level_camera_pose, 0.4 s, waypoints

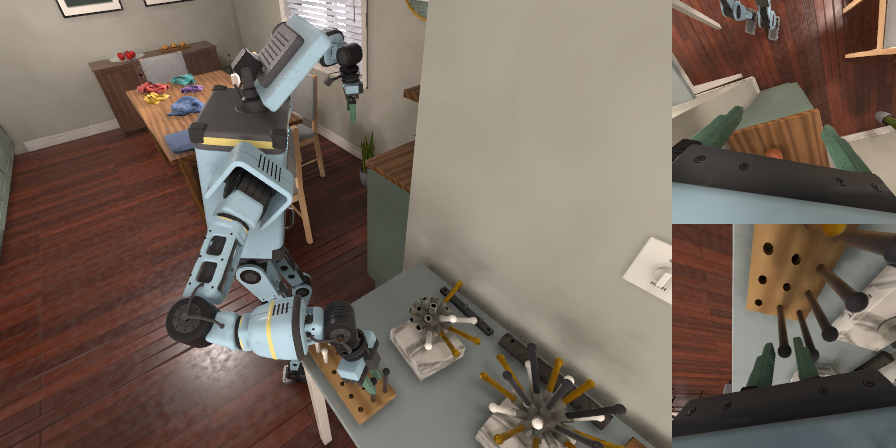R 41 815 388, 34 93 -16, 43 0 90, 27. L 29 525 1298, 0 100 0, -8 0 100, 110. Base. Camera 1742, -4 64 77, 100 6 0
R510704347534593484543500590027 L507631575500600500492500600110 B500500500

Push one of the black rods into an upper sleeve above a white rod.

R511705347534593484543500590027
